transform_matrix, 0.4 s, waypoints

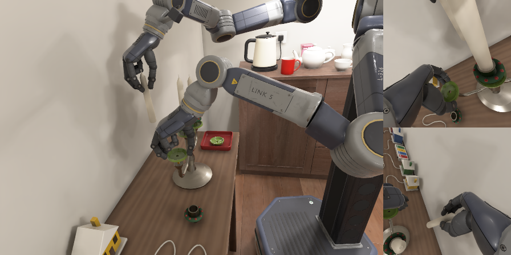R 630 122 1104, 0 0 -100, 89 46 0, 11, tips 15 32 125, 24 58 125, 6 58 126, -10 41 61, -21 40 55. L 550 241 952, 0 0 -100, -100 3 0, 50, tips 15 -14 124, 23 -79 125, 6 -79 126, -10 -43 56, -22 -42 51. Base. Camera 465 731 1288, 7 -88 -48, -99 -2 -11
right matrix: -0.464 0.886 0.003 0.630 0.886 0.464 -0.001 0.122 -0.002 0.002 -1.000 1.104; gripper: 0.011; thumb: 0.015 0.032 0.125; index: 0.024 0.058 0.125; middle: 0.006 0.058 0.126; ring: -0.010 0.041 0.061; little: -0.021 0.040 0.055
left matrix: -0.034 -0.999 -0.001 0.550 -0.999 0.034 0.002 0.241 -0.002 0.001 -1.000 0.952; gripper: 0.050; thumb: 0.015 -0.014 0.124; index: 0.023 -0.079 0.125; middle: 0.006 -0.079 0.126; ring: -0.010 -0.043 0.056; little: -0.022 -0.042 0.051
base: 0.000 0.000 0.000

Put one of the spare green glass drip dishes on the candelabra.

right matrix: -0.462 0.887 -0.005 0.630 0.887 0.462 -0.003 0.122 -0.001 -0.006 -1.000 1.104; gripper: 0.000; thumb: 0.015 0.036 0.124; index: 0.024 0.057 0.125; middle: 0.006 0.056 0.125; ring: -0.010 0.040 0.062; little: -0.021 0.040 0.056
left matrix: -0.025 -1.000 -0.005 0.550 -1.000 0.025 0.001 0.241 -0.001 0.005 -1.000 0.950; gripper: 0.036; thumb: 0.016 -0.020 0.124; index: 0.023 -0.077 0.125; middle: 0.006 -0.076 0.125; ring: -0.010 -0.044 0.056
base: -0.001 0.000 0.000
